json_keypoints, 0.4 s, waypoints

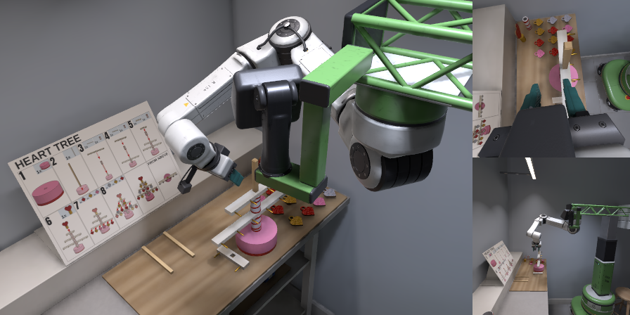R 728 -46 274, -2 -60 -80, -100 4 -1, 43. Base. Camera 169 640 962, 50 -64 -58, -81 -59 -4
{"arm": {"points": [730.4, 25.5, 370.5, 759.4, -47.4, 274.4, 696.4, -44.7, 274.1]}, "base": [0.0, 0.0, 0.000]}

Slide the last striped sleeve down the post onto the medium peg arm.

{"arm": {"points": [768.5, -59.2, 422.5, 814.1, -131.1, 332.2, 752.0, -142.1, 331.6]}}
